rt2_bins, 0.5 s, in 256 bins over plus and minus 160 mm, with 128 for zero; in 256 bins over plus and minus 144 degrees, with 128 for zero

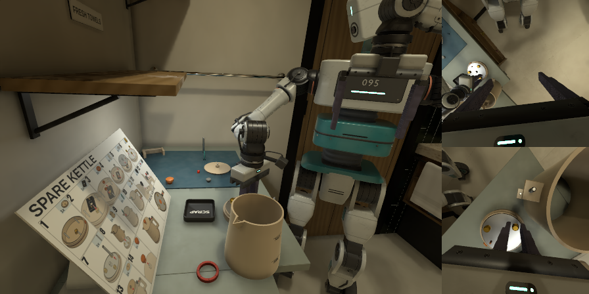R 503 -293 845, 0 0 -100, 94 -35 0, 27. L 439 -37 1137, 0 0 -100, 0 100 0, 128. Base. Camera 1043 -163 1261, -86 -36 -35, -40 91 5

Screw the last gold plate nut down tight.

0 128 128 128 128 128 170 201 128 128 128 128 128 128 0 128 128 128
